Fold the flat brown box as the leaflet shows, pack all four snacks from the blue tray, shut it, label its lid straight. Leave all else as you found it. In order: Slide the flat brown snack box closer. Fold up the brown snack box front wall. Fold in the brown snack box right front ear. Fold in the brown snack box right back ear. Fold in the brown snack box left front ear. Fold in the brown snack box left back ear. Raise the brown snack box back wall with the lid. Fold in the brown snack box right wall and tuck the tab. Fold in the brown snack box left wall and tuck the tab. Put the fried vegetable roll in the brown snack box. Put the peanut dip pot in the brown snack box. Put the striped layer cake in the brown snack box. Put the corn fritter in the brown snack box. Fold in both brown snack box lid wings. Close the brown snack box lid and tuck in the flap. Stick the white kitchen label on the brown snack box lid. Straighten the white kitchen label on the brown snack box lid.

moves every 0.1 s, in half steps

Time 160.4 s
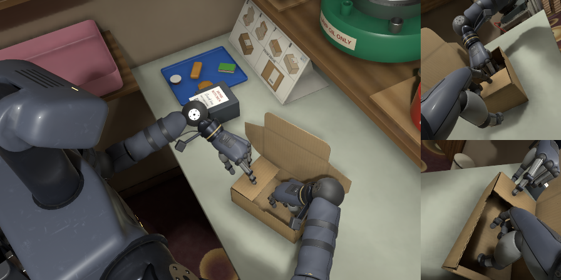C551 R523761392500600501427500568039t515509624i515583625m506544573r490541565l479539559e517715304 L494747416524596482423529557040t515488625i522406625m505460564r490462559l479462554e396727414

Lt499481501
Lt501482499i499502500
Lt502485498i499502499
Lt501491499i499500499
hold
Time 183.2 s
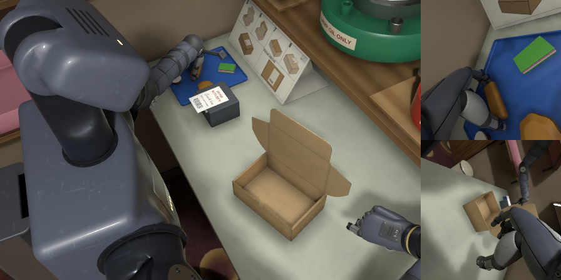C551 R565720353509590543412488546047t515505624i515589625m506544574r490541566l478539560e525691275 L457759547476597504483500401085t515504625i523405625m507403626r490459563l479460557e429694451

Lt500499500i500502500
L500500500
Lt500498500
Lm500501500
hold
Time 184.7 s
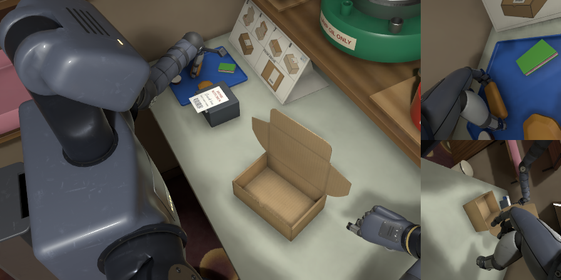C551 R565720353509590543412488546047t515505624i515589625m506544574r490541566l478539560e525691275 L457755547476597504483500401081t515502625i524407625m506406626r490459563l479460557e428694451

L500426500
L500414496
L501416490
L507434473500504500500
L512452451500508500500
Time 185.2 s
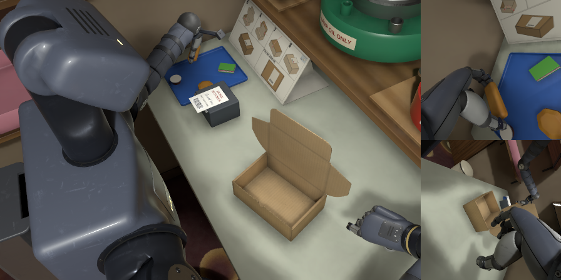C551 R565720353509590543412488546047t515505624i515589625m506544574r490541566l478539560e525691275 L458735543476597505481500402080t515502625i524407625m506406626r490459563l479460557e422695450

L518474426498510501500
L523490407498512501500
L526498396500514500500
L526500393500514500500
L527502395497516499500
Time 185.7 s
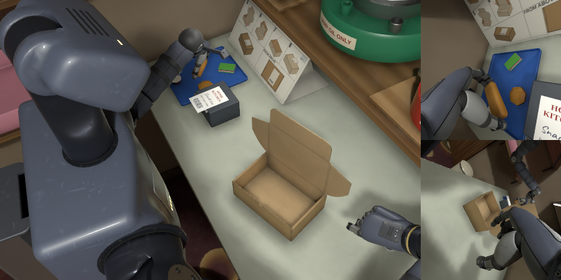C551 R565720353509590543412488546047t515505624i515589625m506544574r490541566l478539560e525691275 L464733517477597508469501405080t515502625i524407625m506406626r490459563l479460557e413704436

L527504395497516499500
L529502394498514501500
L529502394500514500500
L527502395500516500500e476514449
L527502395498516501500e478510452
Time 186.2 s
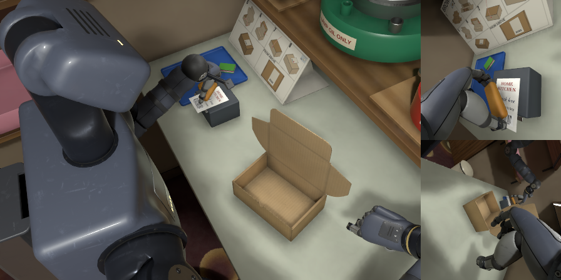C551 R565720353509590543412488546047t515505624i515589625m506544574r490541566l478539560e525691275 L472733488478597512455501411080t515502625i524407625m506406626r490459563l479460557e407709420

L527500395497514499500e484510451
L527500395497514499500e486510450
L527502395500516500500
L527502395500516500500
L527500395498514501500e486500473
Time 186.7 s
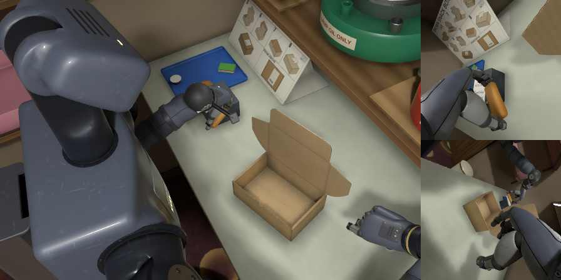C551 R565720353509590543412488546047t515505624i515589625m506544574r490541566l478539560e525691275 L479733459480597514443500418080t515502625i524407625m506406626r490459563l479460557e403711406

L527500395498514501500e485496490
L527500397500516500500e490498487
L526500396500516500500t501498500e495500496
L527500395497514499500e505502492
L528502396497514499500e514506496
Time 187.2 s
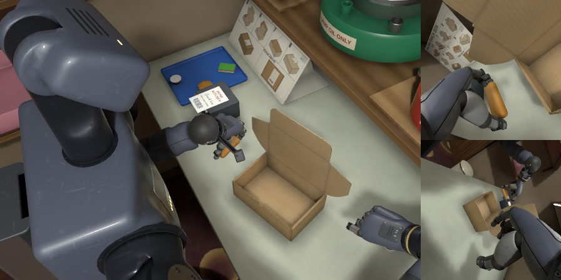C551 R565720353509590543412488546047t515505624i515589625m506544574r490541566l478539560e525691275 L487733430483597517432500427079t516501625i524407625m506406626r490459563l479460557e401711404

L538504404498518501500t500499500e526508505
L551506418500522500500e543512505
L570510434498526501500e559512516
L588516452498530501500m500501500e574510530
L574514472499524498500t499498500e560506522
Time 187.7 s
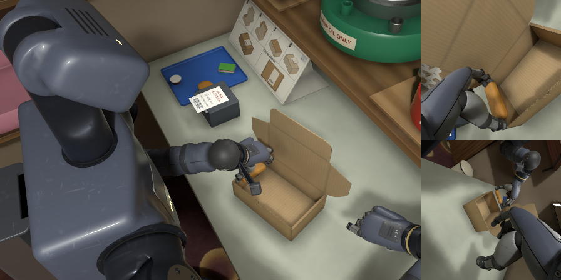C551 R565720353510590543412488546047t515505624i515589625m506544574r490541566l478539560e525690275 L505736411486597521417500444079t516502625i524408625m506406626r490459563l479460557e415714407

L537506487499512498500
Li500503501
L498498501t500498500
hold
Lt501497500
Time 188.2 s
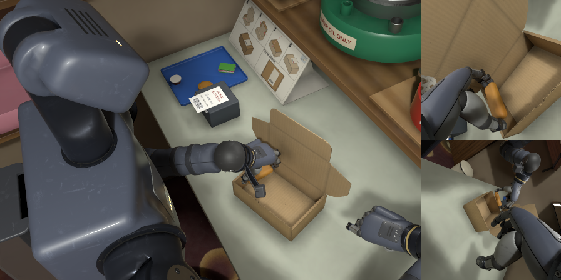C551 R564720353510590543412488546047t515505624i515589625m506544574r490541566l478539560e525691275 L507736410487597521415500447079t515501624i524408626m506407626r490459563l479460557e418714408

L501504502
L501528506500504500500
L503554512500508500500
L504566514500510500500
L504566514500510500500
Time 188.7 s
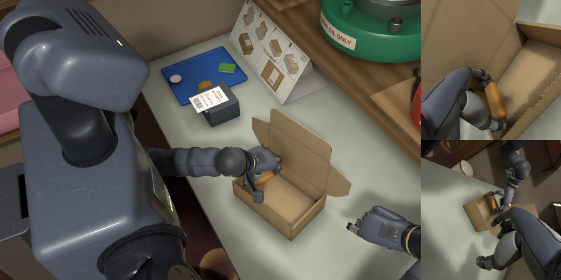C551 R565720353510590543412488546047t515505624i515589625m506544574r490541566l478539560e525691275 L508748413488597522412500452078t515501624i524408626m506407626r490459563l479460557e415713410

L503560510500508500500
L502550508499506498500
L500538504
L498526501
L500514500500500500500
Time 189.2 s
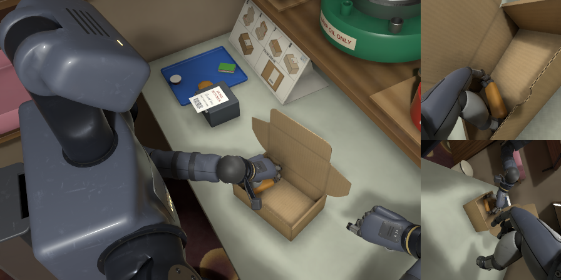C551 R565720353509590543412488546047t515505624i515589625m506544574r490541566l478539560e525691275 L508759414489597521411500455078t515501624i524408626m506407626r490459563l479460557e413713412

hold
hold
hold
Lt500499500i500501500
Lt500501500i500499500
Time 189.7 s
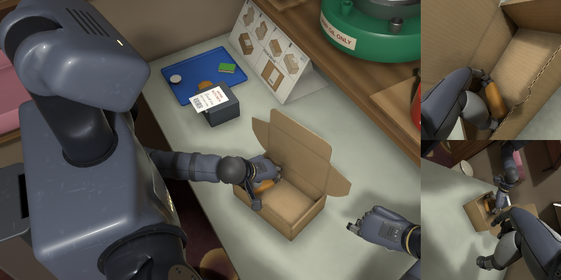C551 R565720353509590543412488546047t515505624i515589625m506544574r490541566l478539560e525691275 L508759415489597521411500455078t515501624i524408626m506407626r490459563l479460557e413713412

Lt500502500i500498500m500498500
Lt500503500i500497500m500497500
Lt500504500i500496500m500495500
Lt500506500i500495500m500493500r500500501l500500501
Lt500504500i500494500r500500502
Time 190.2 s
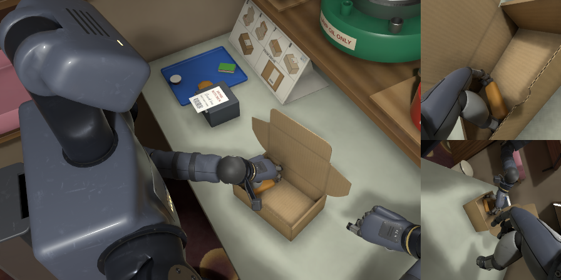C551 R565720353509590543412488546047t515505624i515589625m506544574r490541566l478539560e525691275 L508759415489597521411500455092t515508624i524402626m507400626r490459563l479460557e413713412

Ll500500502
Lr500500502
Ll500501501
Lr500501501
Ll500501501
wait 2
L500464500t500491501i499507500m500507500e503498510
L500426500t500488501i499511500m500511500e510498513
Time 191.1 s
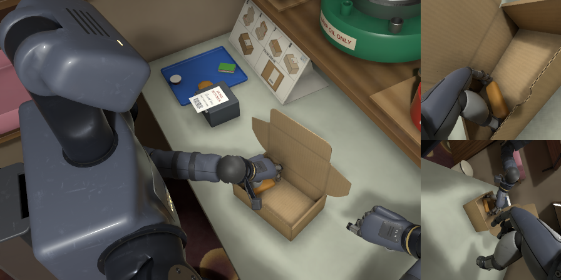C551 R565720353509590543412488546047t515505624i515589625m506544574r490541566l478539560e525691275 L508756415489597522411500455091t515506625i524401626m507400626r490460566l478461560e413713413

L500412500t500489500i500510500m500511500
L498416501t500492499i500509499m500511499
L492426502500496500500t500492499i500508499m500505499
L484440508500490500500t500497500i500503500m500505500
L470464516499478498500t500496500i500503500m500504500
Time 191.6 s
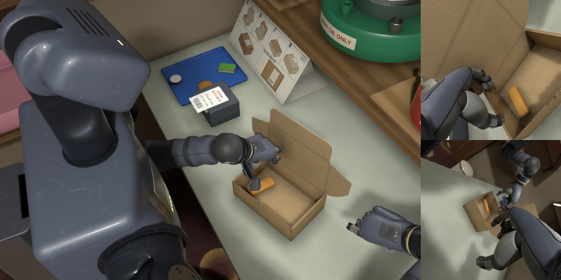C551 R565720353509590543412488546047t515505624i515589625m506544574r490541566l478539560e525691275 L507735415489597521412501452061t515491624i523416625m506414625r490460566l478461560e416713413

L456486524498470497500t500498500m500502500r500500499l501500499
L449496531498466497500m500502500r499500500l501500500
L447500537498466497500t500498500i500501500m500502500l500500499e463494492
L448502546498466497500t500499500m500501500r500500501l500500501e464492498
L451502558499466498500e465490500
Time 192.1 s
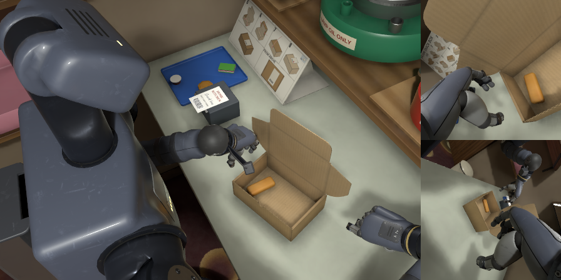C551 R565720353509590543412488546047t515505624i515589625m506544574r490541566l478539560e525691275 L493734424487598515431502428055t515488625i523418625m506418625r490460566l479461559e406712410

L454502570498466497500e467488504
L454504582498468497500
L453504589498468497500l500500499
L454504594498468497500
L455504595499468498500
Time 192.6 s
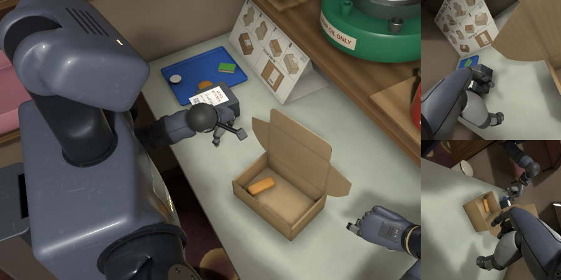C551 R565720353509590543412488546047t515505624i515589625m506544574r490541566l478539560e525691275 L481735447487599508457502410055t516488625i523418625m506418625r490460566l479461560e398709412

L457504594499468498500e492492517
L455504592498468497500e493494519
L454504594500468496500e499496517
L454504594501468497500e504498519
L455502595499468498500e511496522
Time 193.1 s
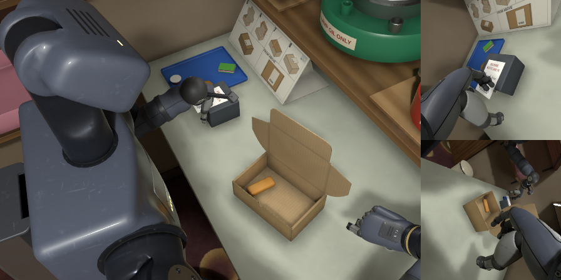C551 R565720353509590543412488546047t515505624i515589625m506544574r490541566l478539560e525691275 L470736470488599503483501401055t515488625i523418625m506418625r490460566l479461559e397707417

L457502594498468497500e515496524
L455504592498468497500e517496527
L455504592499468498500e520498532
L455502595501468497500e522496536
L454504594500468496500e524492539
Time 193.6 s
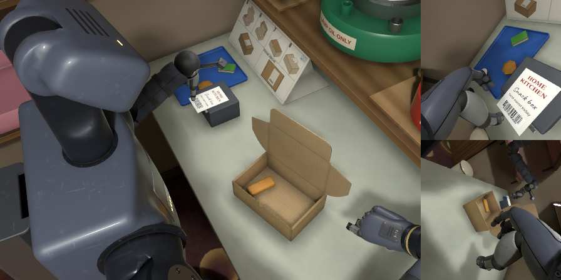C551 R565720353509590543412488546047t515505624i515589625m506544574r490541566l478539560e525691275 L456737498492600497517498401055t516488625i523418625m506418625r490460566l479461559e403706425

L455504592500468496500e526488543
L455504592498468497500
L455502592499468498500
L454502594499468498500
L457504587501470497500
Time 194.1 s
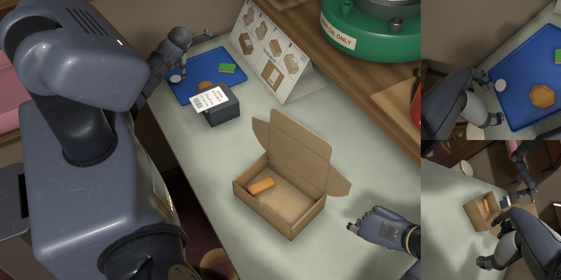C551 R565720353510590543412488546047t515505624i515589625m506544574r490541566l478539560e525691275 L444738524497600493546495411055t515488625i523418625m506418625r490460566l479461559e411701439

L474502553501482497500
hold
L499498498501500502500
hold
L500504500
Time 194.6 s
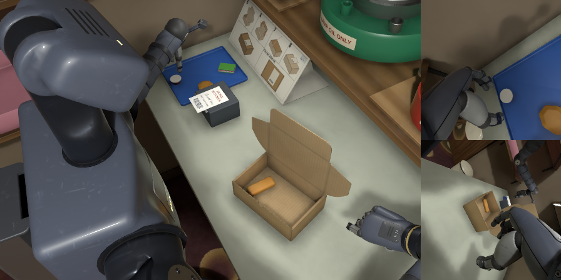C551 R565720353509590543412488546047t515505624i515589625m506544574r490541566l478539560e525691275 L440738531499600493553494415055t515488625i523418625m506418625r490460566l479461559e414699443

L494528513499502503500
L487550524497502507500
L488558526497502507500
L489558521498502504500
L495554510
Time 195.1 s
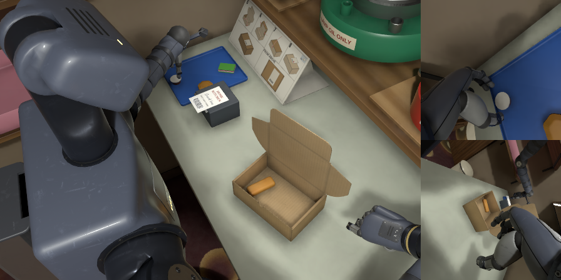C551 R565720353509590543412488546047t515505624i515589625m506544574r490541566l478539560e525691275 L438750536494599490552494415055t515488625i523418625m506418625r490460566l479461559e417697446

L498546501
L501536497
L499526498
L500514500
hold
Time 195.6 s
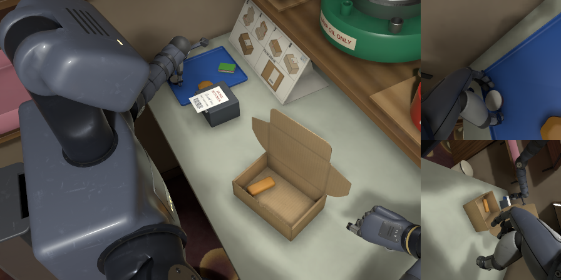C551 R565720353509590543412488546047t515505624i515589625m506544574r490541566l478539560e525691275 L437759536494599490552495415055t515488625i523418625m506418625r490460566l479461559e420698446

hold
hold
Lt500495500i500505500m500505500
hold
Li500505500m500505500
Lt499496500i500505500m500505500
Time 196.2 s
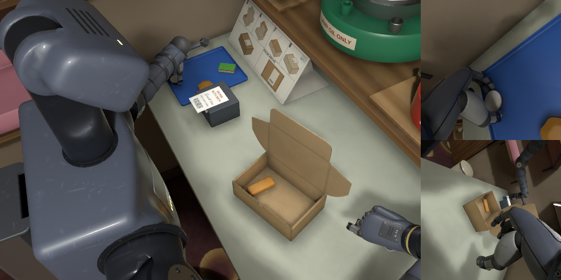C551 R565720353509590543412488546047t515505624i515589625m506544574r490541566l478539560e525691275 L437759536494599490552495415045t516484625i523423625m506423625r490460566l479461559e420698446

Lt499496500i500505500m500505500
Lt500496500i500505500m500504500
Lt500496500i500505500m500504500
Lt500495500i500505500m500505500
Lt500500499i500505500m500500501
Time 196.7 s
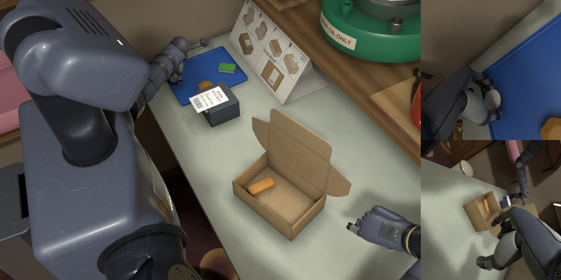C551 R565720353509590543412488546047t515505624i515589625m506544574r490541566l478539560e525691275 L437759536494599490552495415035t515480625i523430626m506429625r490460566l479461559e420698446

Lt500496499i500501500m500501500r500500499
Lt501493499i500501499m500502499r500500497l501499498
hold
Lt501493499i500503499m500503499r500500497l501500497
Lr500500497l500500498
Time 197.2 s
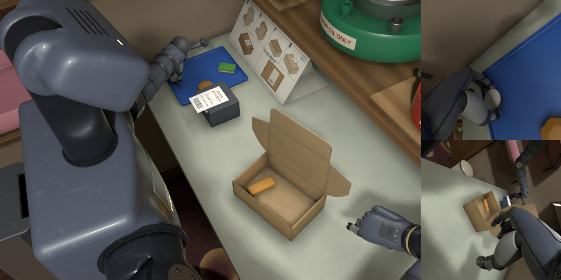C551 R565720353509590543412488546047t515505624i515589625m506544574r490541566l478539560e525691275 L437759536494599490552495415034t515478624i524430625m506429625r490460563l479461557e420698446

Lt500495499r500500497l500500498
Ll500499498
hold
L500490500r500499499l500499499
L500474500
L498450501
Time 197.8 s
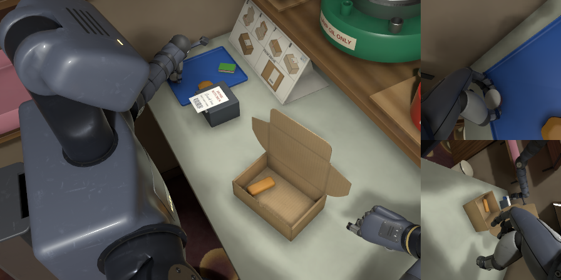C551 R565720353509590543412488546047t515505624i515589625m506544574r490541566l478539560e525691275 L438757536494599490552495415034t515478624i524430625m506429625r490459560l479459554e419698446

L498428501r499499499e477490509
L501416497498502501500
L504420491498506501500
L509434480500510500500
L517452466500518500500
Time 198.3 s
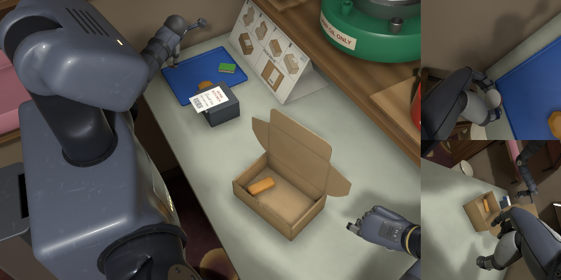C551 R565720353509590543412488546047t515505624i515589625m506544574r490541566l478539560e525691275 L438737534494599491548495412034t515478624i524430625m506429625r490459559l478459554e413696447

L524472451498526501500
L528488438498532501500
L532496434500536500500
L533500431499536498500
L533502431499536498500
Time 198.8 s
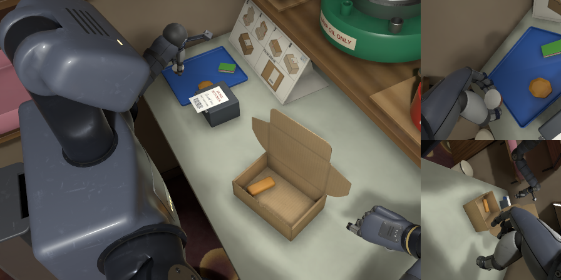C551 R565720353509590543412488546047t515505624i515589625m506544574r490541566l478539560e525691275 L446733518491599493520495402034t515478624i524430625m506429625r490459559l478459554e404701436

L535502430500538500500e462506464
L535500430500538500500
L532500429497536499500
L533500431497536499500
L535500430500538500500
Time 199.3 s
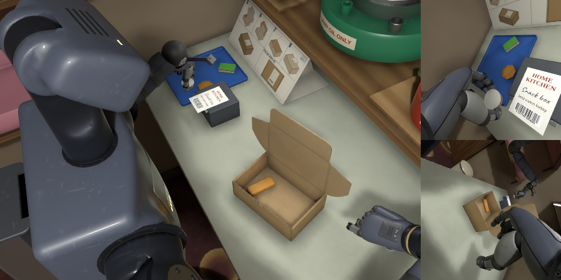C551 R565720353509590543412488546047t515505624i515589625m506544574r490541566l478539560e525691275 L455733499489599496485495401034t515478624i524430625m506429625r490459559l478459554e395702427

L535500430500538500500
L535500430499538498500
L533502431499536498500e471490487
L533502431500536500500
L533500431500538500500
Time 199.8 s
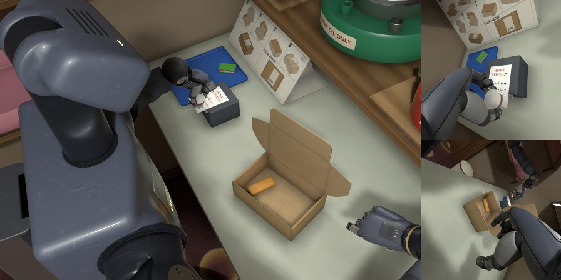C551 R565720353509590543412488546047t515505624i515589625m506544574r490541566l478539560e525691275 L465733479488599501451495413034t515478624i524430625m506429625r490459559l478459554e388700422

L533500431497538499500
L535500430497538499500
L535500430500536500500
L533500431500536500500
L533500431499538498500
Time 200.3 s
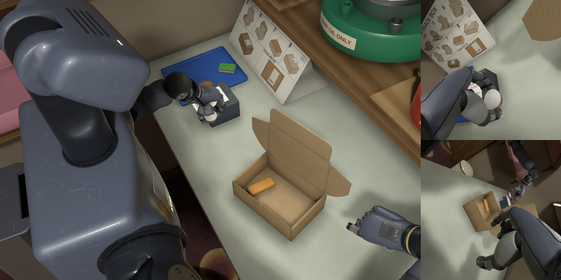C551 R565720353509590543412488546047t515505624i515589625m506544574r490541566l478539560e525691275 L474733460489599505424495436034t515478624i524430625m506429625r490459559l478459554e384699422

L533500431499538498500
L533500431500536500500
L535500430500536500500
L535500430499538498500
L533500431497538499500
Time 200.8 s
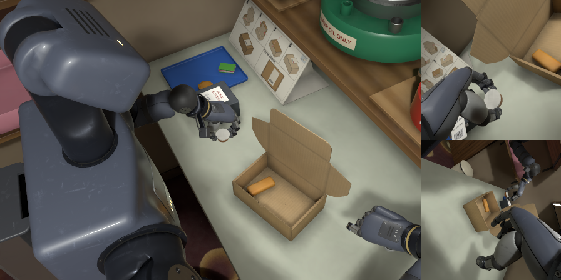C551 R565720353509590543412488546047t515505624i515589625m506544574r490541566l478539560e525691275 L482733443491599509407495463034t515478624i524430625m506429625r490459559l478459554e385698425

L533500431498538501500
L536500432500538500500
L539502434499536498500
L542504435499536498500
L544504434500538500500
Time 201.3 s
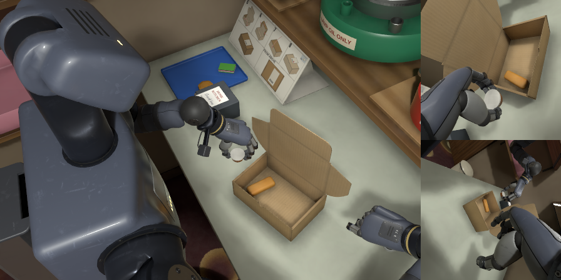C551 R565720353510590543412488546047t515505624i515589625m506544574r490541566l478539560e525691275 L494734422495599511400495502034t515478624i524430625m506429625r490459559l478459554e395701430

L545504435498538501500
L548504436497536499500
L550506437499536498500
L552506438499538498500
L552506438500538500500
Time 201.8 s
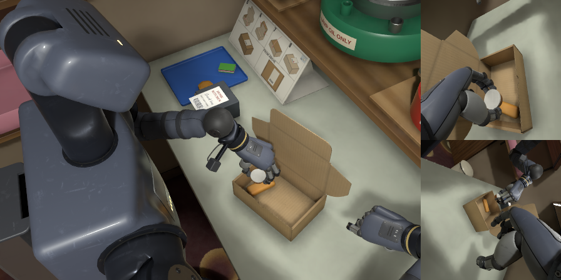C551 R565720353510590543412488546047t515505624i515589625m506544574r490541566l478539560e525691275 L507736405499599512407495537034t515478624i524430625m506429625r490459559l478459554e412705432

L553506437498536501500
L541504452497528499500
L517500478499514498500
hold
hold
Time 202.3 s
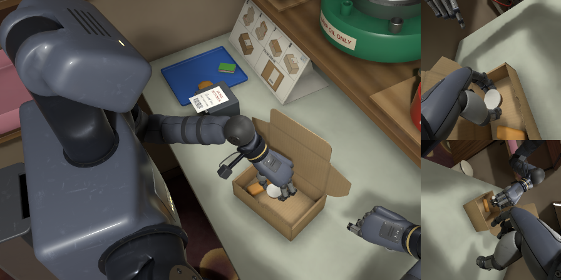C551 R565720353509590543412488546047t515505624i515589625m506544574r490541566l478539560e525691275 L515736395501599512417495555034t515478624i524430625m506429625r490459559l478459554e424707432

L498500501
hold
hold
L502502499
hold
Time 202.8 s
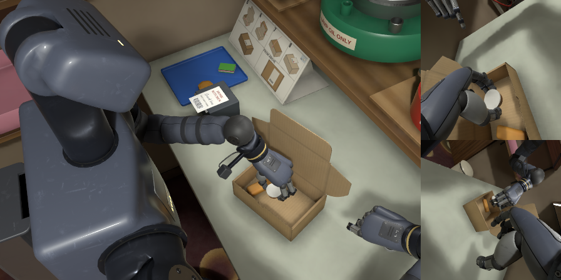C551 R565720353509590543412488546047t515505624i515589625m506544574r490541566l478539560e525691275 L515737395502599512416495555034t515478624i524430625m506429625r490459559l478459554e424707432

hold
hold
L502528499
L502556499
L500568500
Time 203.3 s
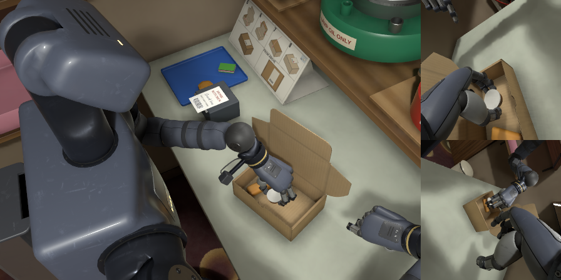C551 R565720353509590543412488546047t515505624i515589625m506544574r490541566l478539560e525691275 L516745395501599512416495555034t515478624i524430625m506429625r490459559l478459554e423708431

L500566500
L500560500500498500500
L499550498e491508482
L501538497
L502526499
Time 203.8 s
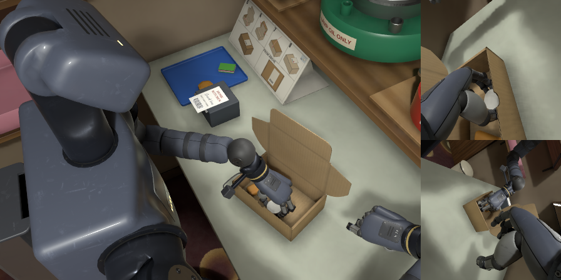C551 R565720353509590543412488546047t515505624i515589625m506544574r490541566l478539560e525691275 L516758395501599512416495554034t515478624i524430625m506429625r490459559l478459554e421709427

L500514500
hold
hold
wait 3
L498498501
hold
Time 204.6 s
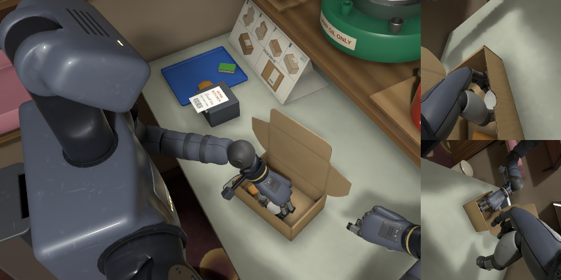C551 R565720353509590543412488546047t515505624i515589625m506544574r490541566l478539560e525691275 L516760395501599512416495554034t515478624i524430625m506429625r490459559l478459554e420709427

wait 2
Lt500497500i499502500m500501500
Lt499500500i500501500m500501500
Lt500501500i500498500m500498500
Lt500503500i500497500m500497500
Lt500504500i500496500m500496500
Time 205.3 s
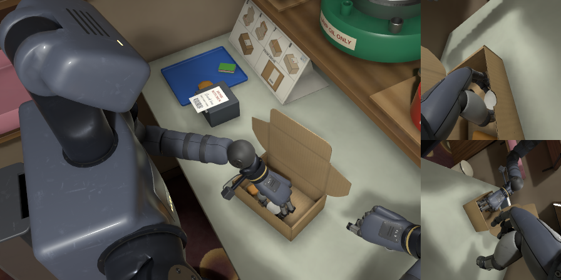C551 R565720353509590543412488546047t515505624i515589625m506544574r490541566l478539560e525691275 L516759395501599512416495554037t515480624i524428625m506427625r490459559l478459554e420709427

Lt500507500i500492500m500492500r500500502l500500501
Lt500505500r500500503l500500502
Lr500500503
Lr500500503l500500502
hold
Lr500500502l500500502
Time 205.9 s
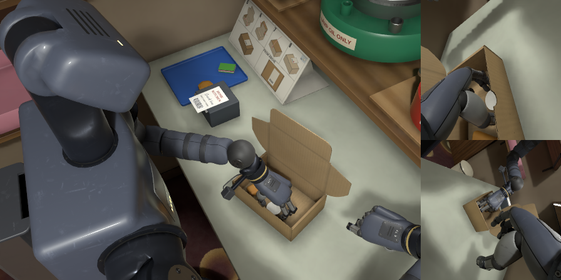C551 R565720353509590543412488546047t515505624i515589625m506544574r490541566l478539560e525691275 L516759395501599512416495554052t515487624i524420625m507419626r490459564l478459557e420709427

Lr500500502
hold
Lr500501501l501501501
Lr500501501
L500480500t500499500i500501500m500501500l501501501
L500444500
L500418500
